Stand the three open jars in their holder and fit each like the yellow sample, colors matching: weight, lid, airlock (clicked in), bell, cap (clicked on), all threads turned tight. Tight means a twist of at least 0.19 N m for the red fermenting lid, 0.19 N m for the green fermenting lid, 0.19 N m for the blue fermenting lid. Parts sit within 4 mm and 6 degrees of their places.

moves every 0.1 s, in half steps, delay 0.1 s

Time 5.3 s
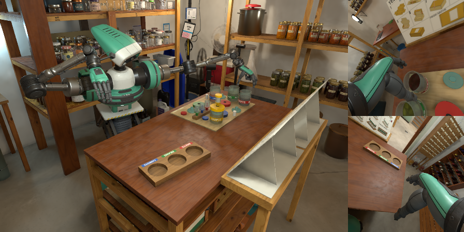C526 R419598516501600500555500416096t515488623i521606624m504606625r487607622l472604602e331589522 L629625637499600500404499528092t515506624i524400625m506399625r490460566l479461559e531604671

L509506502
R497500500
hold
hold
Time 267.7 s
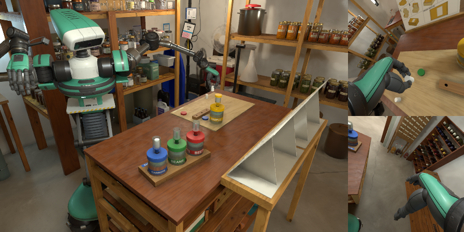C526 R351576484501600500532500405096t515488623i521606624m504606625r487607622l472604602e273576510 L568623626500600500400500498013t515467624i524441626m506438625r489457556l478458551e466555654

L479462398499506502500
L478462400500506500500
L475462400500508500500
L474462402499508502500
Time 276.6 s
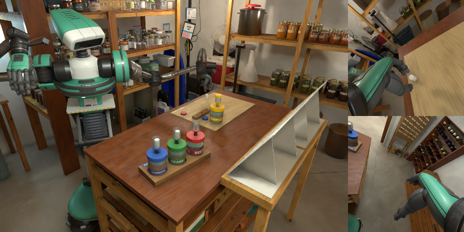C526 R352576484501600500532500405096t515488623i521606624m504606625r487607622l472604602e273576510 L564644662500600499446499416034t515478625i524429626m506429625r490460566l479461559e468618649

L508514519
L503504505501498498500
hold
hold
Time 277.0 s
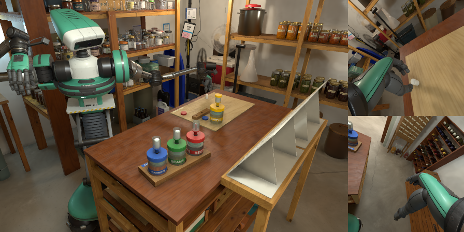C526 R352576484501600500532500405096t515488623i521606624m504606625r487607622l472604602e273576510 L566647668500600499450500414034t515478625i524429626m506429625r490460566l479461559e469617648

L497510495
L495522491
L497530495
L498534499t500496500i500504500m500503500
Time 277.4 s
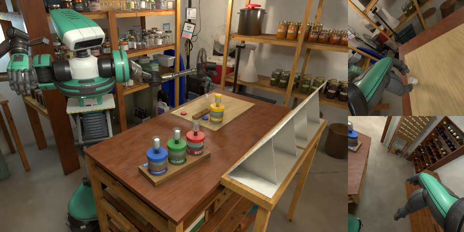C526 R352576484501600500532500405096t515488623i521606624m504606625r487607622l472604602e273576510 L565650666500600500450500414034t515478625i524429626m506429625r490460566l479461559e468618648

L500528500t500494500i500506500m500505500
L500518500t500494500i500506500
Lt500494500i500506500m500505500
Lt500495500i500506500m500505500
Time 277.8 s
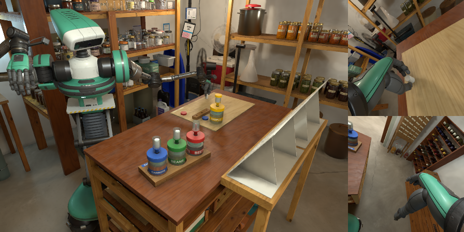C526 R352576484501600500532500405096t515488623i521606624m504606625r487607622l472604602e273576510 L565655666500600500450500414023t515472625i524435626m506434625r490460566l479461559e467620647

Lt500495500i500506500m500505500
Lt500495500i500506500m500505500
Lt500499500i500501500m500505500
Lt501495498i499503499m500501499r500500499
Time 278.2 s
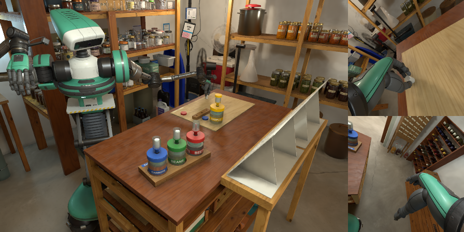C526 R352576484501600500532500405096t515488623i521606624m504606625r487607622l472604602e273576510 L565655666500600500450500414014t515469625i524440626m506439626r490460566l479461559e467621647

Lt501490497i499504498m500502498r500500497l500500498
Lt501488496i499505498m500502498
Lt501490497m500504498r500500497l501500497
Lr500500497l501499497
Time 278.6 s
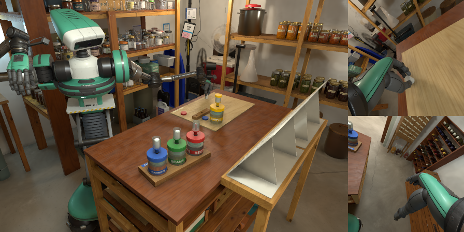C526 R352576484501600500532500405096t515488623i521606624m504606625r487607622l472604602e273576510 L565655666500600500450500414013t515467624i524440626m506438625r490460564l479461558e467621647

L500500500i499506498
Lr500500497l500499498
Lr500500497l500500498
L498498499t501490497l500500498
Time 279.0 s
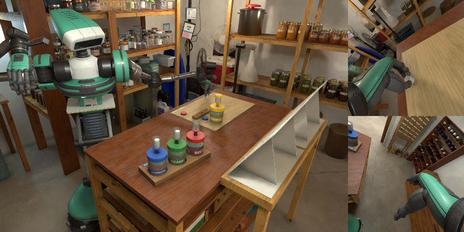C526 R352576484501600500532500405096t515488623i521606624m504606625r487607622l472604602e273576510 L565655666500600500450500414013t515467624i524441626m506438625r490460561l479460554e467621647

L498484490500502500500r500499497l500499498
L495468478500504500500m500505498l500499498
L489462447500510500500
L483464419502516501500e491502505
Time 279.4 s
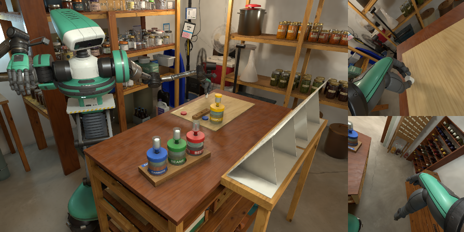C526 R352576484501600500532500405096t515488623i521606624m504606625r487607622l472604602e273576510 L565652664500600500448500414013t515467624i524441626m506438625r490459558l478459552e467620648

L480466404502518501500r500499499l500499499
L478468400499520502500
L477470399499520502500
L478470397499520502500r500499499
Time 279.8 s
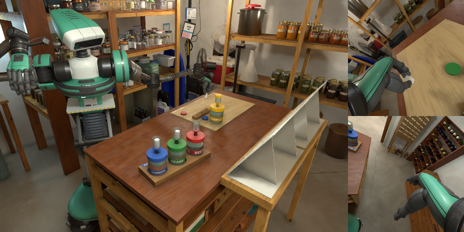C526 R352576484501600500532500405096t515488623i521606624m504606625r487607622l472604602e273576510 L560643642500600501436501423013t515467624i524441626m506438625r490458556l478458551e466622648

L478470397499520502500e515496491
L478470397499520502500e519492490
L478470397499520502500e523492485
L478470397499520502500e528490481
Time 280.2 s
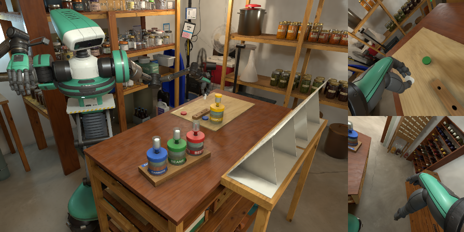C526 R352576484501600500532500405096t515488623i521606624m504606625r487607622l472604602e273576510 L555637620500600501426501433013t515467624i524441626m506438625r490457556l478458551e469622646

L478470397499520502500e530488478
L479470398499520502500e535486472
L478468400499520502500e537480473
L478470400499520502500
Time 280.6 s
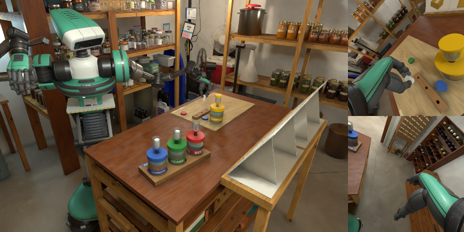C526 R352576484501600500532500405096t515488623i521606624m504606625r487607622l472604602e273576510 L551630598500600500416500445013t515467624i524441626m506438625r490457556l478458551e475619641

L478470400499520502500
L478470400499520502500
L477470399500522500500
L478470400498520499500e540452463
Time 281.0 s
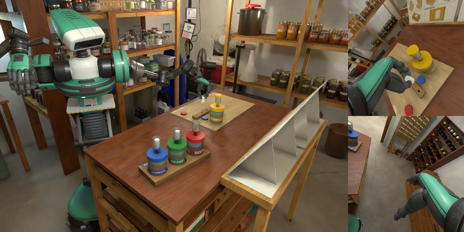C526 R352576484501600500532500405096t515488623i521606624m504606625r487607622l472604602e273576510 L546623576500600501409500458013t515467624i524441626m506438625r490457556l478458551e484613633

L478470400497520500500e539444462
L478470400499520502500e538434456
L478470400499520502500e534424458
L477470399499520502500
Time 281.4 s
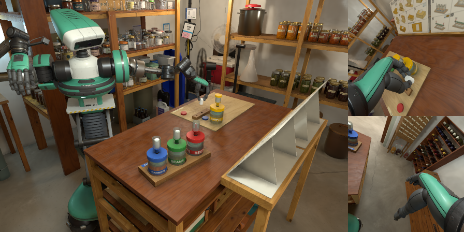C526 R352576484501600500532500405096t515488623i521606624m504606625r487607622l472604602e273576510 L542616554500600501404501473013t515467624i524441626m506438625r490457556l478458551e493600624

L478470397499520502500
L478470397497520500500
L477470399497522500500
L477470399499522502500e496410429
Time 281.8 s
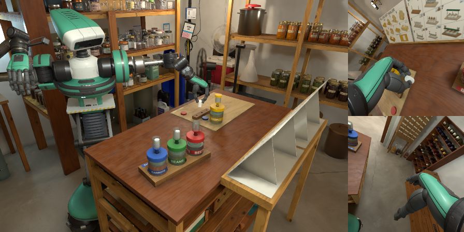C526 R352576484501600500532500405096t515488623i521606624m504606625r487607622l472604602e273576510 L538610534501600501401501485013t515467624i524441626m506438625r490457556l478458551e498578613

L478470397499520502500
L478472397496520502500
L478470397496520502500
L478474397499522502500
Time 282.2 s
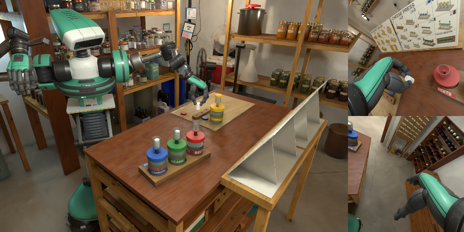C526 R352576484501600500532500405096t515488623i521606624m504606625r487607622l472604602e273576510 L533603510500600501400500502013t515467624i524441626m506438625r490457556l478458551e496560597

L477488399497522500500
L479506406497518500500
L484518431498514499500
L491522457498510499500
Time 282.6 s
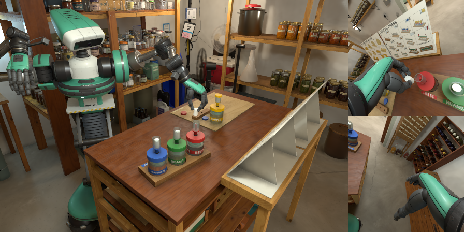C526 R351576484501600500532500405096t515488623i521606624m504606625r487607622l472604602e273576510 L529601491500600501401500515013t515467624i524441626m506438625r490457556l478458551e490553579

L498516480
hold
hold
hold
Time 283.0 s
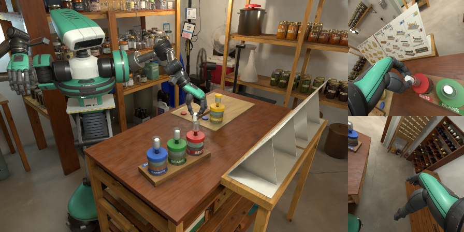C526 R352576484501600500532500405096t515488623i521606624m504606625r487607622l472604602e273576510 L528604485500600500402500519013t515467624i524441626m506438625r490457556l478458551e489554574

L506504502
L512512504
L510516503
L504518501
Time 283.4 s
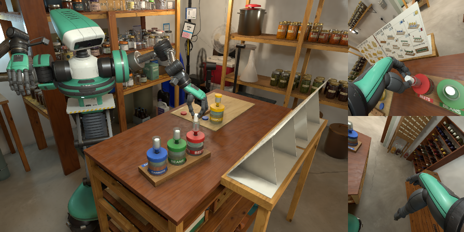C526 R351576484501600500532500405096t515488623i521606624m504606625r487607622l472604602e273576510 L529605486500600500402500519013t515467624i524441626m506438625r490457556l478458551e489555575

L500522500
L497526500
L499522502
L502516501499500502500
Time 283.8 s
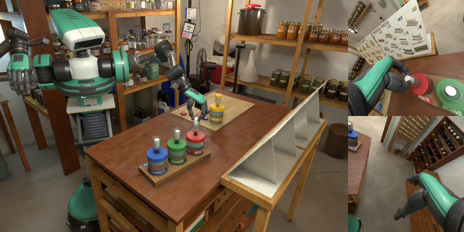C526 R352576484501600500532500405096t515488623i521606624m504606625r487607622l472604602e273576510 L529611486500600500402500519013t515467624i524441626m506438625r490457556l478458551e490556575

hold
hold
hold
Lt500495499i499503499m500503499
L500498500t500501500i500501500m500501500
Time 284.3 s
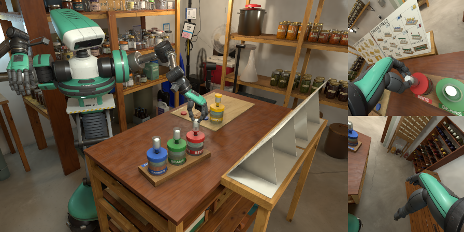C526 R352576484501600500532500405096t515488623i521606624m504606625r487607622l472604602e273576510 L529612486500600500402500519013t515467624i524441625m506438625r490457556l478458551e490557575

Li500499500m500499500
L501498498t500501500i500498500m500498500
Lt500501500i500497500m500497500
L499496502t500502500i500497500m500497500
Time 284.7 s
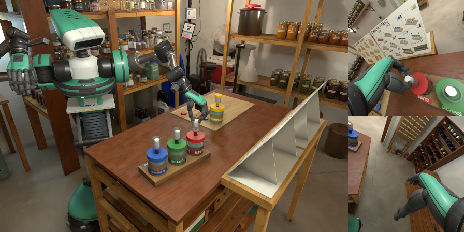C526 R352576484501600500532500405096t515488623i521606624m504606625r487607622l472604602e273576510 L529612486500600500402500519017t515469624i524439626m506437625r490457556l478458551e490557575

L497482510500498500500t500505500i500493500m500495500r500500503l500501503
L495468522500494500500t500502500i500497500m500499500r500501504
L488468552501484498500t500506500i500493500m500494500r500502507l501502506
L484480583501476498500t500510500i500490500m500490500l501501503
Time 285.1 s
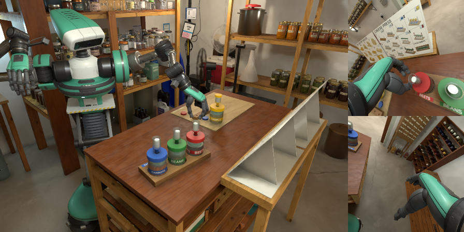C526 R352576484501600500532500405096t515488623i521606624m504606625r487607622l472604602e273576510 L528607489500600500401500516024t515473624i524434626m506433625r490458559l478459553e491555577

L486500600500470500500t500514500i499486500m500486500r500500504l500500502e525518574
L491518603502468501500r500500502l500500502
L498528604502468501500r500500502
L501528604502468501500i500498500
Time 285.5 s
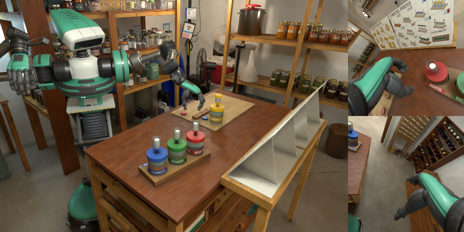C526 R352576484501600500532500405096t515488623i521606624m504606625r487607622l472604602e273576510 L526609510500600499400500493051t515486625i523420626m506419625r490459564l478460557e495558592

L506528603502466501500r500500502l500500501
L514528604503466500500l500500501
L522528603503466500500
L526528598500466500500
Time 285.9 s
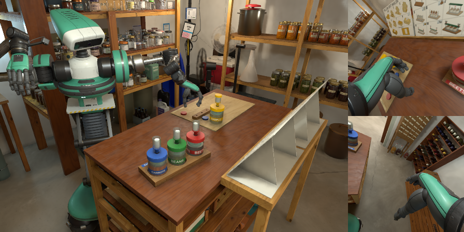C526 R351576484501600500532500405096t515488623i521606624m504606625r487607622l472604602e273576510 L527615532500600499405500469054t515487624i523419626m506419625r490459566l478460559e498571608

L522524574502474501500l501501501
L517516549503482500500e497540523
L515510535503486500500e496514520
L515512535503488500500e495504522
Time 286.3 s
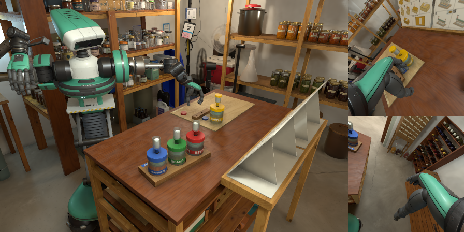C526 R352576484501600500532500405096t515488623i521606624m504606625r487607622l472604602e273576510 L531619547500600499412499453054t515487624i523419626m506419625r490459566l479461560e497587618

L515510535501488498500e495502522
L525514551500482500500e492506529
L539522573500474500500e486518540
L552526586501470498500e483522540
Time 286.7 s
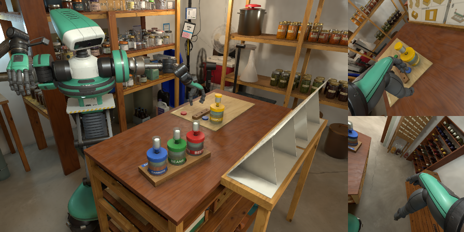C526 R351576484501600500532500405096t515488623i521606624m504606625r487607622l472604602e273576510 L536622557500600500418500443054t515487624i523419626m506419625r490459566l479461560e496588623

L559528586501468498500e484526533
L554542573500472500500
L544564557500478500500
L536580542501484498500
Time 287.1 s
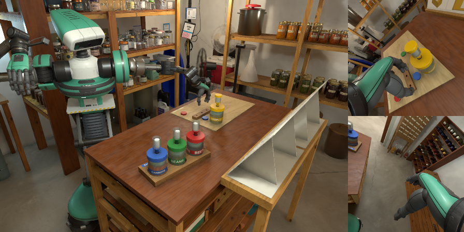C526 R352576484501600500532500405096t515488623i521606624m504606625r487607622l472604602e273576510 L548631574500600499432499426054t515487624i523419626m506419625r490459566l479461560e492594630

L526588529501488498500e493520505
L516578518500494500500
L510558510500496500500
L504534508
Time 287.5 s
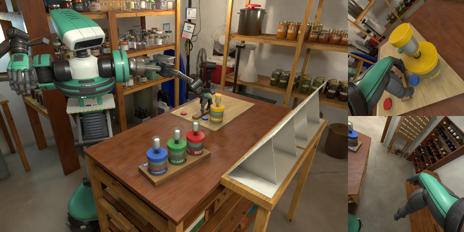C526 R352576484501600500532500405096t515488623i521606624m504606625r487607622l472604602e273576510 L553649580499600500438500421054t515487624i523419626m506419625r490459566l479461560e491597632

hold
hold
L500500500
L499512502
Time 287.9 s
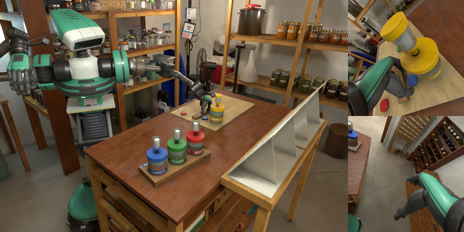C526 R352576484501600500532500405096t515488623i521606624m504606625r487607622l472604602e273576510 L553651580500600500439500421054t515487624i523419626m506419625r490459566l479461560e491597632

L498524506
L498528506
L499526502t500497500i500503500m500503500
L500520500t500495500i500505500m500505500
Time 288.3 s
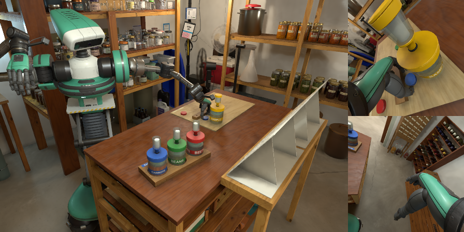C526 R352576484501600500532500405096t515488623i521606624m504606625r487607622l472604602e273576510 L553656581500600500439500421054t515487624i523419626m506419625r490459566l479461560e490598632

L500512500m500505500
L500506500t500496500i500505500m500505500
Lt500496500i500505500m500505500
Lt500496500i500506500m500505500
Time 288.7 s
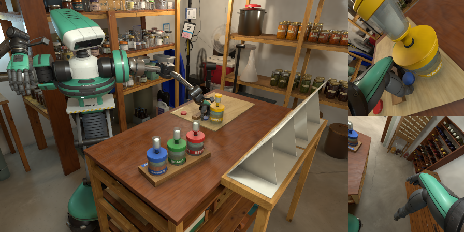C526 R352576484501600500532500405096t515488623i521606624m504606625r487607622l472604602e273576510 L553659581500600500439500421042t515482625i523425626m506425625r490459566l479461560e491598632

Lt500496500i500506500m500505500
Lt500501500i500503500m500505500
Lt500499500m500501500
Lt501490498i500504499m500502499r500500499l500500499
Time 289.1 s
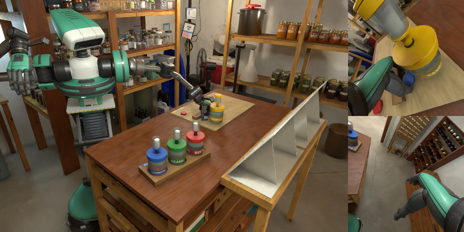C526 R352576484501600500532500405096t515488623i521606624m504606625r487607622l472604602e273576510 L553659581500600500439500421037t515482625i524429626m506430626r490459566l479461560e491598632

Lt502481496i499508498m500505498r500500497l500500497
Lt502477494i499510497m500508497
Lt502480495i499511497m500509497r500500497l501500497
Lt502480495i499512497m500510497r500500497l501499497
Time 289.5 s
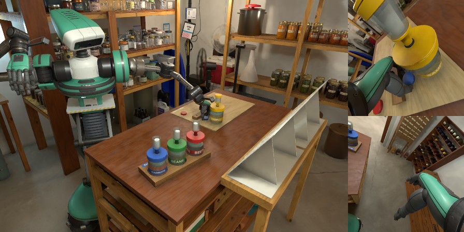C526 R352576484501600500532500405096t515488623i521606624m504606625r487607622l472604602e273576510 L553659581500600500439500421034t515479624i524429626m506430625r490459564l479461557e491598632

hold
Lr499500497l500500498
Li498512497r499500497l500500498
L500496500
L500478500r500499497l500499498
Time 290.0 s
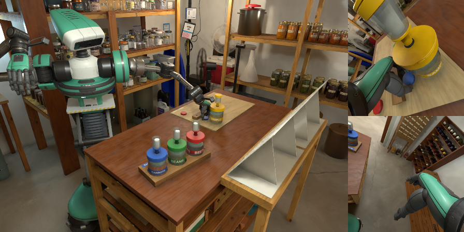C526 R352576484501600500532500405096t515488623i521606624m504606625r487607622l472604602e273576510 L553659581500600500439500421034t515478624i525430625m507430625r490460560l479460554e491598632

L498456499
L498428496e499494504
L498404493500502500500e502490501
L496392492500504500500r500499499l500499499e503488500
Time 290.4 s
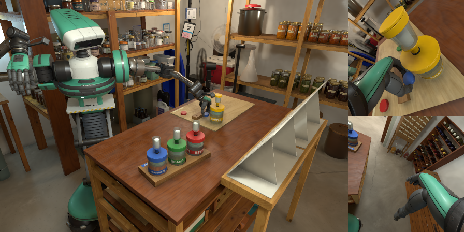C526 R352576484501600500532500405096t515488623i521606624m504606625r487607622l472604602e273576510 L553650581500600500439500421034t515479624i524430625m507430625r490459557l479459552e490598633

L493392487500508500500
L484402469500516500500
L474414446500528500500e515464481
L462440426503538500500e515464479
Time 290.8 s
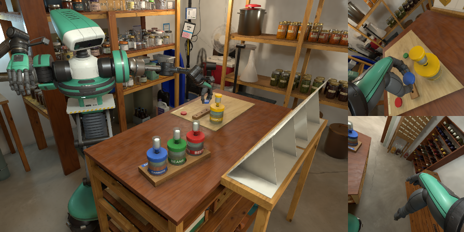C526 R352576484501600500532500405096t515488623i521606624m504606625r487607622l472604602e273576510 L551630578500600499435500424034t515479624i524430625m507430625r490458556l478458551e492596631

L452468410502546501500
L449480404500550500500
L449484404500552500500
L447486403499552502500
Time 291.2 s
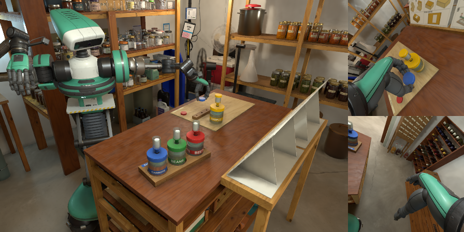C526 R352576484501600500532500405096t515488623i521606624m504606625r487607622l472604602e273576510 L542618559500600500413501451034t515479624i524430625m507430625r490458556l478458551e495590626

L449486402499552502500
L449484402499552502500
L449484402499552502500
L450484403499552502500
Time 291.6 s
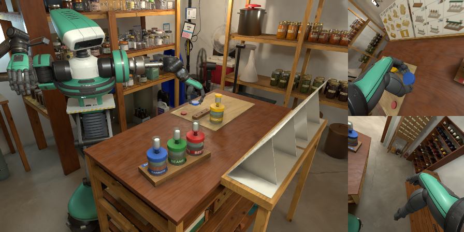C526 R352576484501600500532500405096t515488623i521606624m504606625r487607622l472604602e273576510 L531614537500600501401500489034t515479624i524430625m507430625r490458556l478458551e497584618

L449486404499552502500
L449486404499550502500
L449484402497550500500
L449484402497552500500
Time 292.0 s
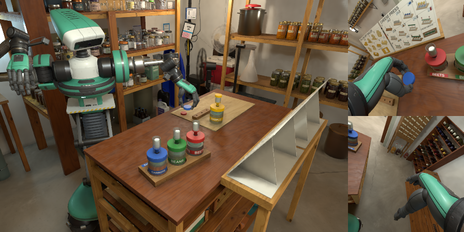C526 R352576484501600500532500405096t515488623i521606624m504606625r487607622l472604602e273576510 L521611519500600501403500523034t515479624i524430625m507430625r490458556l478458551e499576607

L449486402499552502500
L450486403499552502500
L451484401497552500500e487462440
L451484401497552500500e482462436
